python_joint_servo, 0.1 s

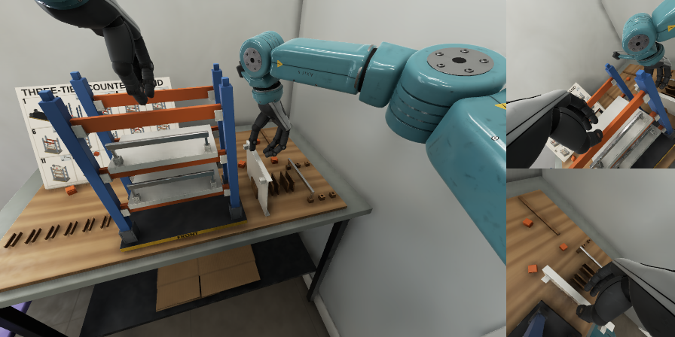R joints 120 19 -104 59 -80 98 -52, 628 -169 987, 0 45 -89, 0 -89 -45, 27, tips 15 25 124, 21 68 125, 5 68 125. L joints 137 22 -88 89 88 -86 63, 550 54 1173, 4 -2 -100, -99 10 -5, 10, tips 18 -36 122, 24 -62 123, 6 -61 121. Torso joints 213. Base. Head -16 38. Camera 192 -24 1279, 76 -22 -61, -27 -96 0
right.servo_j([2.092, 0.337, -1.823, 1.038, -1.388, 1.706, -0.913])
right.gripper.move(0.027)
right.move_thumb(0.015, 0.025, 0.124)
right.move_index(0.021, 0.068, 0.125)
right.move_middle(0.005, 0.068, 0.125)
left.servo_j([2.392, 0.390, -1.535, 1.557, 1.528, -1.503, 1.092])
left.gripper.move(0.010)
left.move_thumb(0.018, -0.036, 0.122)
left.move_index(0.024, -0.062, 0.123)
left.move_middle(0.006, -0.061, 0.121)
torso.move(0.213)
base.move(0.000, 0.000, 0.000)
head.move(-0.278, 0.662)

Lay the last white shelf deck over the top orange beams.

right.servo_j([2.093, 0.340, -1.822, 1.042, -1.388, 1.705, -0.911])
right.gripper.move(0.028)
right.move_thumb(0.015, 0.026, 0.124)
right.move_middle(0.005, 0.067, 0.124)
left.servo_j([2.419, 0.438, -1.504, 1.475, 1.554, -1.544, 0.857])
left.gripper.move(0.020)
left.move_thumb(0.016, -0.028, 0.124)
left.move_index(0.022, -0.065, 0.125)
left.move_middle(0.005, -0.065, 0.124)
